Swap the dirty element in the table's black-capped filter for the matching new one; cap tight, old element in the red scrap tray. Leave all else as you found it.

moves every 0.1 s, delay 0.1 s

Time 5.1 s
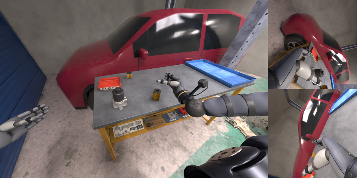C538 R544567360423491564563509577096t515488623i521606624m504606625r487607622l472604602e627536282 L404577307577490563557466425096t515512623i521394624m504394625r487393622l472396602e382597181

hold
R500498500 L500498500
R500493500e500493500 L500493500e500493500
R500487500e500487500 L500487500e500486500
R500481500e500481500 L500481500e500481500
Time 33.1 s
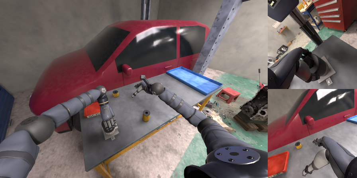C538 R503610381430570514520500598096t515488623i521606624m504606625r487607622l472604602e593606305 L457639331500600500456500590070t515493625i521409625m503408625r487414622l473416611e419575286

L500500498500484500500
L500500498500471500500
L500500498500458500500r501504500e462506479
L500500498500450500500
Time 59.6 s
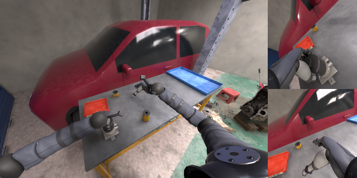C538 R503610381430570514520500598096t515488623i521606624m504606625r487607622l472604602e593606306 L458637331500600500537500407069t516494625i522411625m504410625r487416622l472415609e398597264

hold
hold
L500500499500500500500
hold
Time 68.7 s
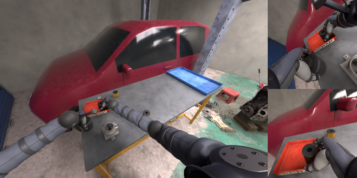C538 R433647379433574505502496600074t515502624i521591626m504591625r488591622l473589609e533616308 L421638332500600500546500411069t516494625i521411625m504410625r488416621l472415609e382593245

R525471497500501500500e527500507
R530473495500502500500e530502504
R535479492500503500500
R543487488499504500500
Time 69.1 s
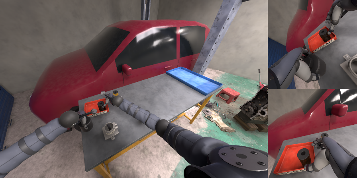C538 R444636378433574506504495600074t515502624i521591626m504591625r488591622l473589609e544616310 L421638332500600500546500411069t516494625i521411625m504410625r488416621l472415609e382593245

R549493484499506501500
R552497482499507501500
R552499482500507501500
R552500482500507500500e546504481
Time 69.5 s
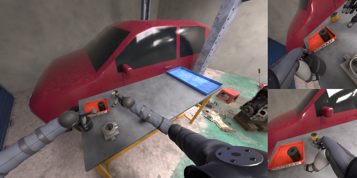C538 R464632372433574511513496599074t515502624i521591626m504591625r488591622l473589609e561621305 L421638332500600500546500411069t516494625i521411625m504410625r488416621l472415609e382593245

R552500482499507500500
R552499483499507501500
R552500483499507501500
R552499483499508500500
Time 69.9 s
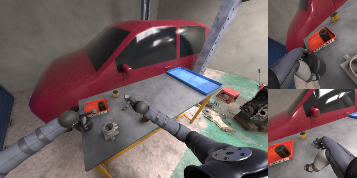C538 R487631365434573518523497597074t515502624i521591626m504591625r488591622l473589609e581622296 L421638332500600500546500411069t516494625i521411625m504410625r488416621l472415609e382593245

R552499482499508500500e545487475
R552500482499507501500e547481474
R552500483499507501500e546477471
R552500483499508500500e544473470
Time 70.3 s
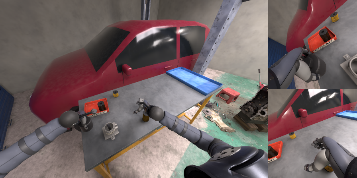C538 R509631357436573525534498594074t515502624i521591626m504591625r488591622l473589609e601617284 L421638332500600500546500411069t516494625i521411625m504410625r488416621l472415609e382593245

R551499483500508500500
R548501484500508500500
R542504486499508500500
R526509493499508501500
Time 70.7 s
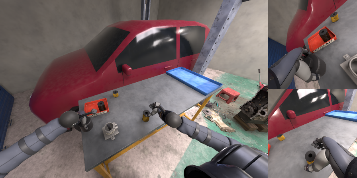C538 R531631350439573531545499589074t515502624i521591626m504591625r488591622l473589609e618604271 L421638332500600500546500411069t516494625i521411625m504410625r488416621l472415609e382593245

R509512499500507501500
R501509502500505500500
hold
hold
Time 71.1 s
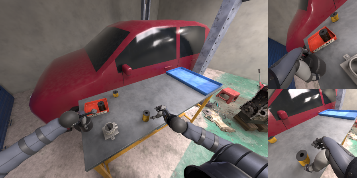C538 R538635349442572537553500585074t515502624i521591626m504591625r488591622l473589609e619605264 L421638332500600500546500411069t516494625i521411625m504410625r488416621l472415609e382593245

Lt501447485i498533495m502520497r501507500
hold
hold
R495506503t500502500m500499500r500497500l499500500
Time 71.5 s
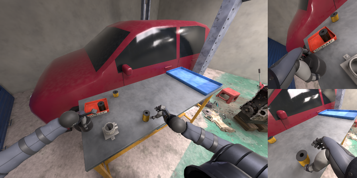C538 R538635349442573537554500584074t515502624i521591626m504591625r488591622l473589609e619605264 L421638332499600500546500411069t515494625i521411625m505409625r488416622l472415609e382593246

R490513507t500509500i499497500m500497500e490512507
R487518509t500504500i500498500l499501500
R485520510t500507500i500497500m500497500
R484521510t501517499i500490500m500494500r500499500
